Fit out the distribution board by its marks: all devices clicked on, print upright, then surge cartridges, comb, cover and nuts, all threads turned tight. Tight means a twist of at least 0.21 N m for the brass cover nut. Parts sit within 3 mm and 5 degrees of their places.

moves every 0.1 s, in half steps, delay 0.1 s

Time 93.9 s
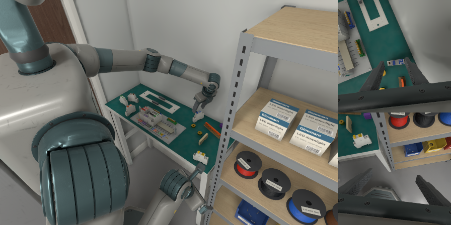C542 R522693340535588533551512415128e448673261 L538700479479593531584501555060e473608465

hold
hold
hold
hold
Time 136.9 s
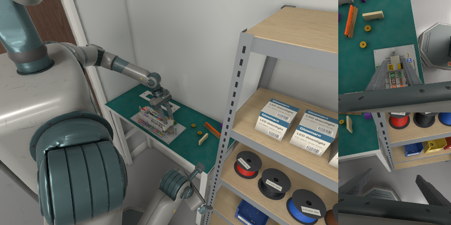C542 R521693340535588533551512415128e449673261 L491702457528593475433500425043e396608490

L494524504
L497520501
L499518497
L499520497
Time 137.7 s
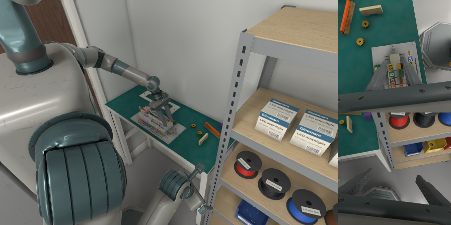C542 R521693340535588533551512415128e449673261 L490708458528593475434500425043e396610489

hold
L499516497
L499506497
L499500497
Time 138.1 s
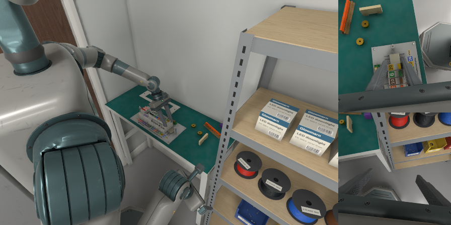C542 R521693340535588533551512415128e449673261 L490708458528593475434500425043e396610489

L499496497
hold
hold
hold
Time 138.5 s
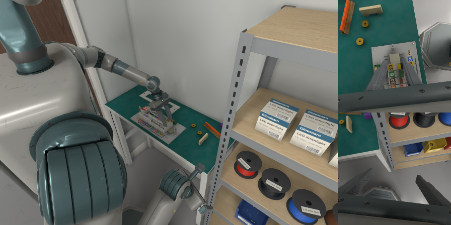C542 R521693340535588533551512415128e449673261 L490708458528593475434500425043e396609489

hold
L501496498501500498510
L501496498501500498508
hold
L499498497
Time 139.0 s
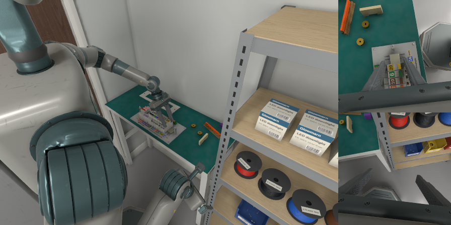C542 R521693340535588533551512415128e449673261 L490708458529592475434500425051e395609489

L499492497
L499480497
L510460495
L526438493
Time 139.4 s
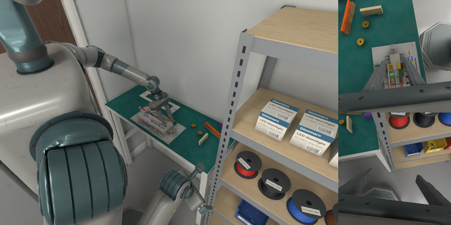C542 R521693340535588533551512415128e449673261 L490707458529592475434500425051e395608490

L556432487503500499500
L589442480
L620460474505500498500e605522494
L643478472505500498500
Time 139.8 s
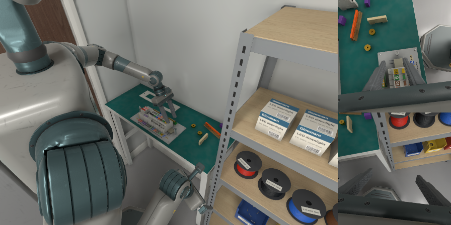C542 R521693340535588533551512415128e449673261 L497698456529592476434501425051e399608490

L655488468508500496510
L657494467508500496500
L660494466508500496500
L660496466508498496500
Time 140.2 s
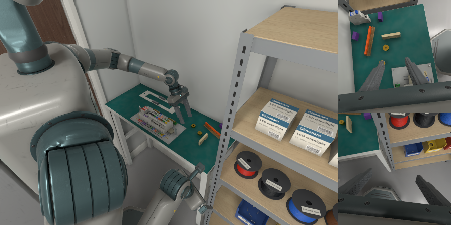C542 R521693340535588533551512415128e449673261 L520696452530593478433504425061e419613487

L660496466508498496500e649518444
L660496466508498496500e647510437
L659496468508500495500e645504430
L659500468508500495500
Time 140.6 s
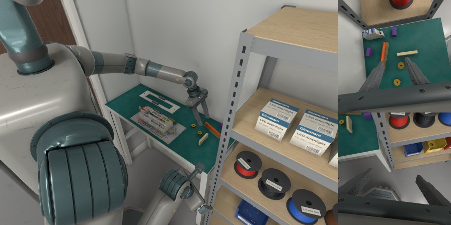C542 R521693340535588533551512415128e449673261 L545696447532593481434507425061e443617479

L655504468508500495500
L646510469
L623512473506498496500
L592510481
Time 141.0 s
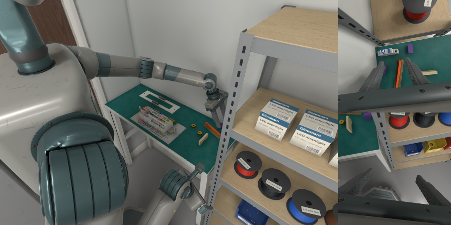C542 R521693340535588533551512415128e449673261 L572697442533593484434511426061e470617462

L557506489505498498500
hold
hold
L502500501
